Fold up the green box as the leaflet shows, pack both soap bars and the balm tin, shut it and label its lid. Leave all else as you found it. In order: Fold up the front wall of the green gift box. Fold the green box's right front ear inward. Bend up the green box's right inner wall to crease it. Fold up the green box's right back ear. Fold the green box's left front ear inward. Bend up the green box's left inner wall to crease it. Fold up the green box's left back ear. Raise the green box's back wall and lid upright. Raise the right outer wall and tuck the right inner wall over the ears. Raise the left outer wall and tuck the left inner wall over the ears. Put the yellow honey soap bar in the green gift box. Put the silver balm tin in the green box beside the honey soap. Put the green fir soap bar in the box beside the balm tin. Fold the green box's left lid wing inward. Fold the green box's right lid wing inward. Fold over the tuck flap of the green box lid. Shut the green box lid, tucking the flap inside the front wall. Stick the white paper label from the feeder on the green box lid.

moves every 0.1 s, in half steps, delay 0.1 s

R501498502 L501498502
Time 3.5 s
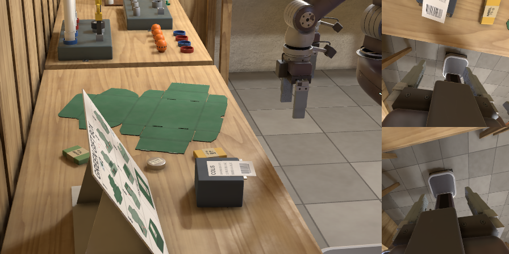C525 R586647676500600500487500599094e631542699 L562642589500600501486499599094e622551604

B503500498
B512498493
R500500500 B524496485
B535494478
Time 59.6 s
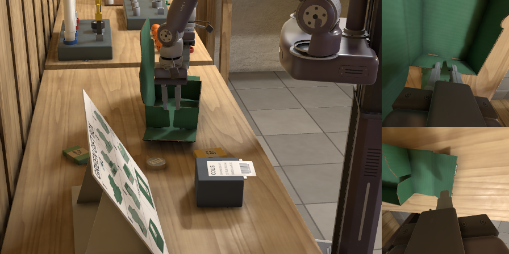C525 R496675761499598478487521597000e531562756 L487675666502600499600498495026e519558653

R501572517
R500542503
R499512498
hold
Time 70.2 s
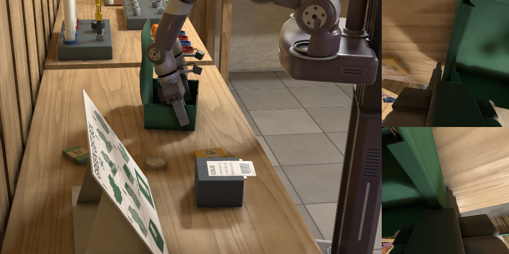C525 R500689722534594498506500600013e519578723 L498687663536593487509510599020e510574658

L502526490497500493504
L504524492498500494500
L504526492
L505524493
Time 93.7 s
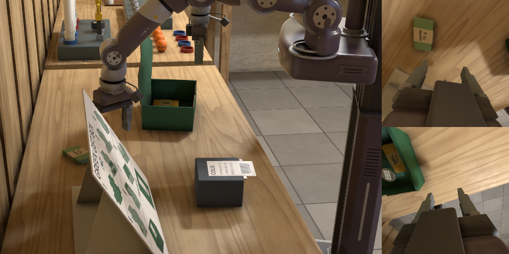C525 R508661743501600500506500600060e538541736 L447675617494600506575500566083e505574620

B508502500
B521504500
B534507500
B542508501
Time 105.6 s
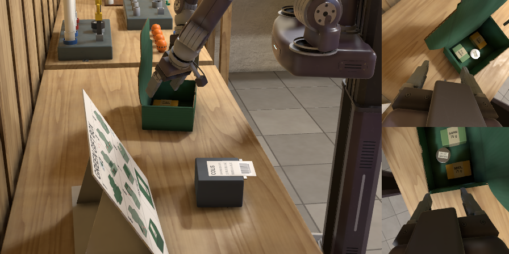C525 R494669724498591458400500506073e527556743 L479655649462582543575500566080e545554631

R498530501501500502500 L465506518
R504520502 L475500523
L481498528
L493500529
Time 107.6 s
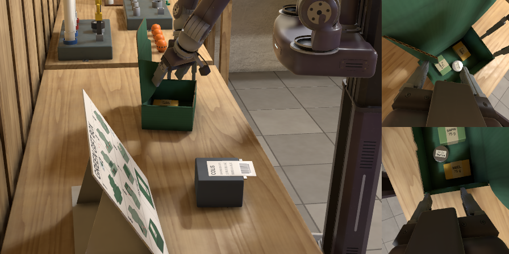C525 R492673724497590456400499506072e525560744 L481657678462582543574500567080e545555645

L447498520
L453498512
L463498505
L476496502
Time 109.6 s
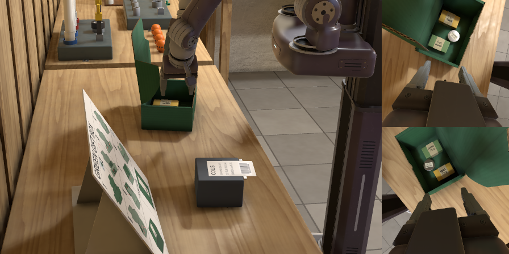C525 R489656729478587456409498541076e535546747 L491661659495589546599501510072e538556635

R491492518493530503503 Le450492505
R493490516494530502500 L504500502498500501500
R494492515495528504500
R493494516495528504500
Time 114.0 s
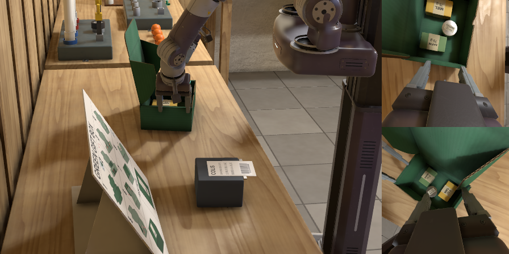C525 R485655713456582462434499575079e543547734 L489674661502590544600500494071e530567636

R531494554503496497469
R530454517520478496500
R522416477537460495460
R501412463539460494478
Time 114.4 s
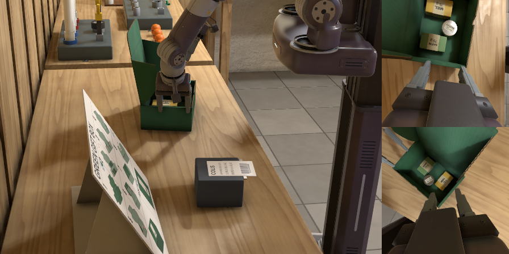C525 R490648718461586466426493567033e546542736 L489674661502590544600500494071e530567636

R476424468533466496500
R464434472529468497482
R457434473527468496500e503474475
R451434475527468496500e509492477
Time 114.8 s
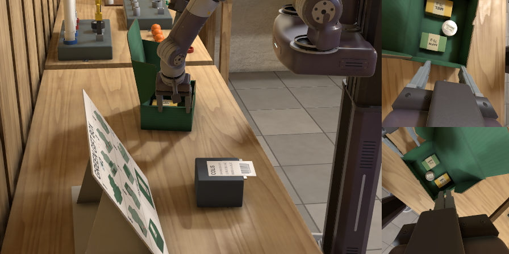C525 R486632711471594480411482542006e545524728 L489674661502590544600500494071e530567636

R444428476532468498494e501500476
R432418473536464497500e489506470
R434424476536466497500e480514472
R460456486522480498500e485512481
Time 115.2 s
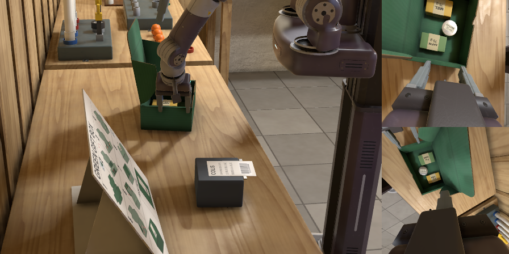C525 R474615706477597497403477513000e545524722 L489674661502590544600500494071e530568636

R488488494e495504497
Re502500499
hold
hold
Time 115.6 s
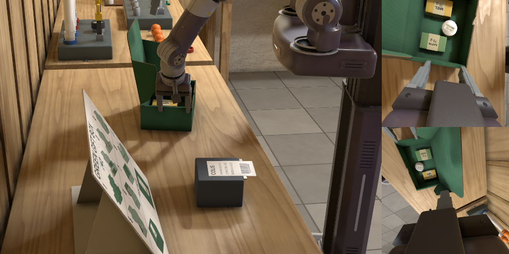C525 R471612705477597502403477506000e544526720 L489674660502590544600500494071e530568636

hold
R496502498
R496504498
hold
hold
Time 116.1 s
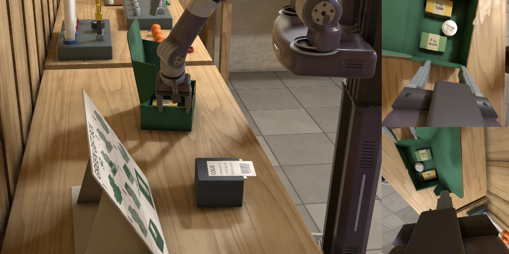C525 R470612705477597502403477506000e543526720 L489674660502590544600500494071e530568636

hold
R468504492498500501500
R439510485
R428514481500500503500
R434514482
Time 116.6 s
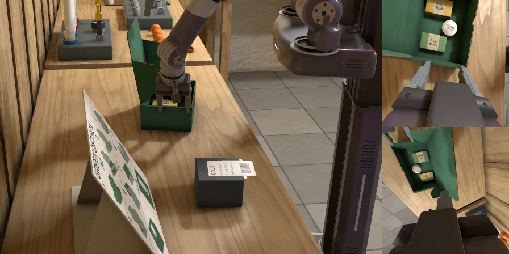C525 R462613703477597501403477506000e535532718 L489674660502590544600500494071e530568636

R460518489
R486522496
R499518498
R499514498
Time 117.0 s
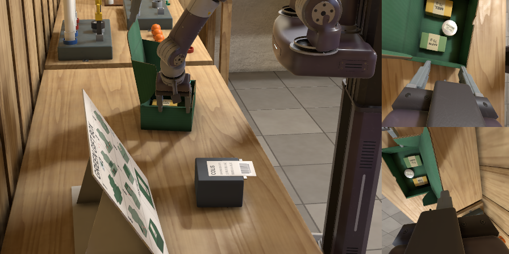C525 R455617701476597501403476506000e531537717 L489674660502590544600500494071e530568636

R499512498
R509510495
R552508494500500497500
R593504491501500494500
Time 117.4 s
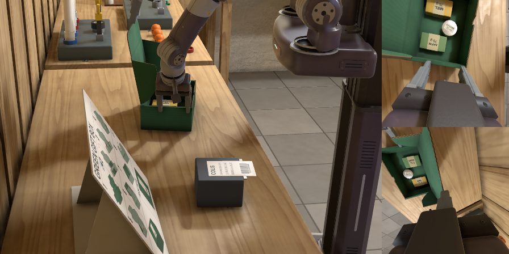C525 R455617702475597501403475506000e532536717 L489674661502590544600500494071e530568636

R591510491501500492500
R563514492499500493500
R546516493
R539518494
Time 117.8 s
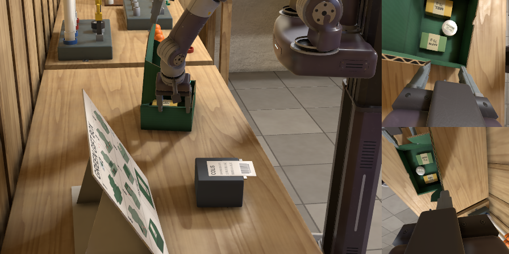C525 R473617701477597501403477506000e544526718 L489674661502590544600501494071e530568636

R532520495
R525520495
R517522496
R515524496500498500500
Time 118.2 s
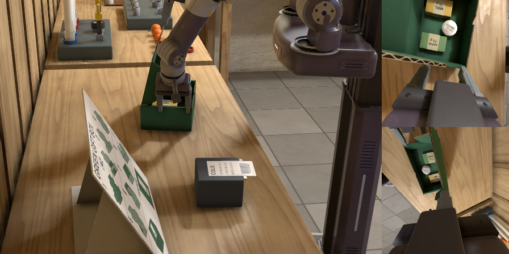C525 R480619700477597501403477507000e546525718 L489674661502590544600501494071e530568636

R515528496500498503500
R513532494500500503500
R512540496501500502500
R507544497500500503500
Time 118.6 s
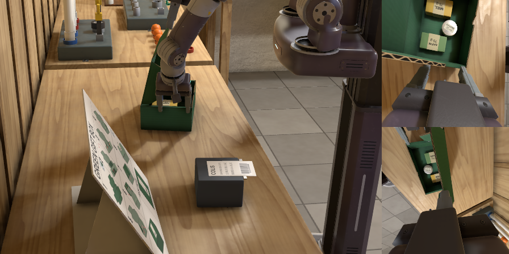C525 R484622700475597502403475506000e548524717 L489674661502590544600501494071e530568636

R502544496500500503500
R497546497501500504500
R487546497501500507500
R482546497499498508500
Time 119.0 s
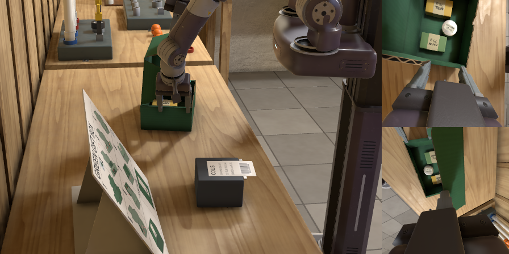C525 R485630700473596502404472506000e546526716 L489674660502590544600501494071e530568636

R477546498
R480536498
R497490500499500496500
R512442498499500493500
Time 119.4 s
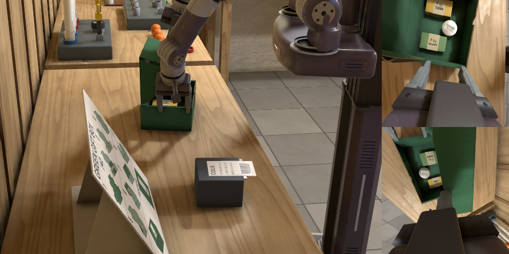C525 R481639700470595502405470506000e541531714 L489674661502590544600500494071e530568636

R507414499499500493500
R493412501501500492531
R479456499501500492500
R472504500499500493540
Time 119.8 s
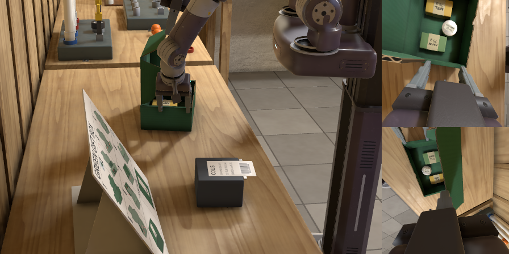C525 R481622700475597501403475506016e546525717 L489674660502590544600501494071e530568636

R467528501499500493533
R468530502499500496540
R470530501500500497531
R472528500500500497500
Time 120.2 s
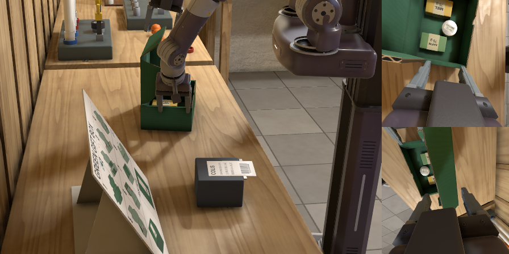C525 R475627700479598501402479506080e540530716 L489674660502590544600501494071e530568636

R482518500
hold
hold
hold
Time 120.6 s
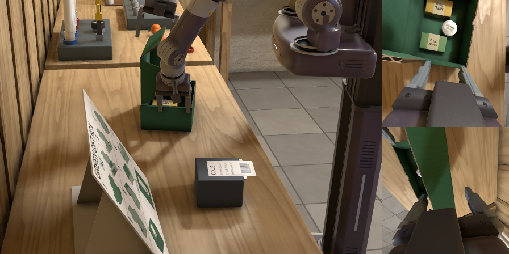C525 R471631700481598501402481506094e536534716 L489674660502590544600501494071e530568636

hold
hold
R507544497500500497500
R519582495499500496500
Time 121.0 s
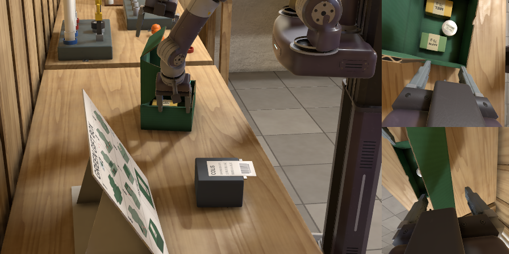C525 R472632700480598501402480506094e536533716 L489674660502590544600501494071e530568636

R532562495499500496500
R543520496501500494500
R556504496499500493500
R563508495500500490500
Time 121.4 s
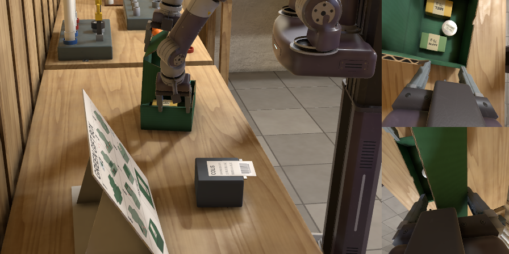C525 R479642699484599501401484506094e534537714 L489674660502590544600501494071e530568636

R566516495500500487500
R566524495500500487500
R563534498500500487500
R554538497500500487500
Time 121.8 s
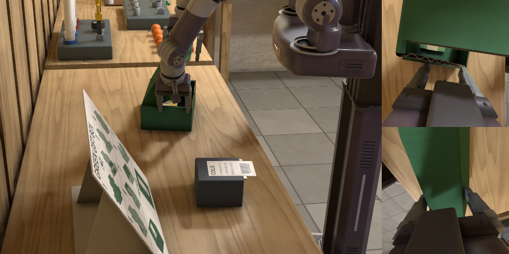C525 R495647699493600500400493506094e538534713 L489674660502590544600501494071e530568636

R547542498500500487500
R532542498500500490500
R487536500
R446528503500500497500
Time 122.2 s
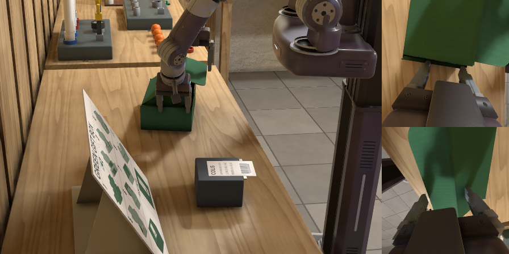C525 R502655698499600500400499506094e536537711 L489674660502590544600501494071e530568636

R448524503
R467522501
R474520500
R473518501
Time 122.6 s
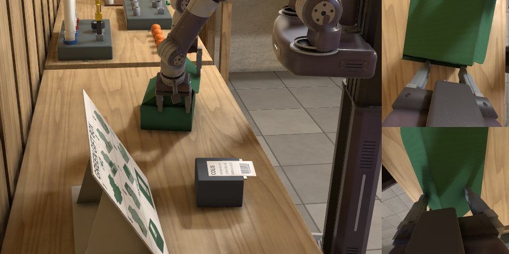C525 R492661699500600500400500506094e528546711 L489674660502590544600501494071e530568636

R470516501500500503500
R472512500499500506500
R482508500499500506500
R489504499499500506500
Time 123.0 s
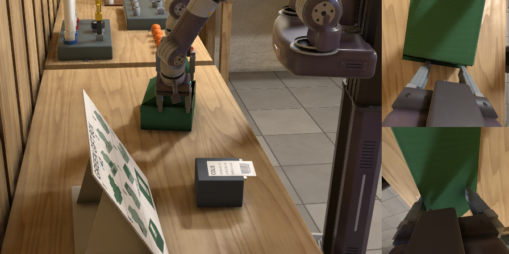C525 R488663699499600500400499506094e526549711 L489674660502590544600501494071e530568636

R499510498501500507500
R503520497501500507500
R506522498
R507520499500500500500
